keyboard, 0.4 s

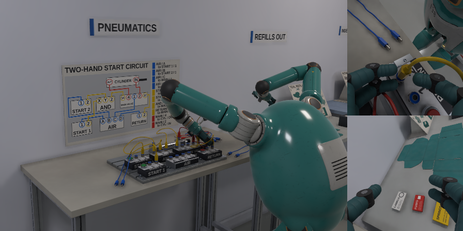R 532 413 2127, 27 45 85, 82 35 -45, 71, tips 0 -45 144, 12 43 145, -12 43 145. L 203 570 1761, 75 66 -10, 4 -19 -98, 19, tips 0 19 129, 12 -18 131, -12 -17 130. Base. Camera 1489, 0 24 97, 100 -2 0

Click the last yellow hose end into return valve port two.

L> r4 w1 k6 j5 z5 thumb 0 -1 0 index 0 1 0 middle 0 -3 0
